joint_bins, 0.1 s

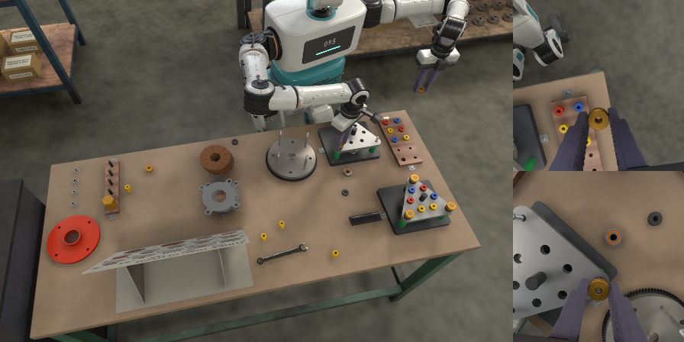R joints 107 26 -101 107 -76 83 -120, 403 -72 106, 0 0 -100, 32 -95 -1, 29. L joints 102 69 -81 121 -75 105 36, 360 300 174, 0 0 -100, 31 95 0, 29. Torso joints 295. Base. Camera 980 -695 1157, -48 24 -84, 44 90 0

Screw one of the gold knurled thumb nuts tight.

131 127 124 128 130 124 167 0 128 128 128 128 128 128 128 0 129 128 128 128
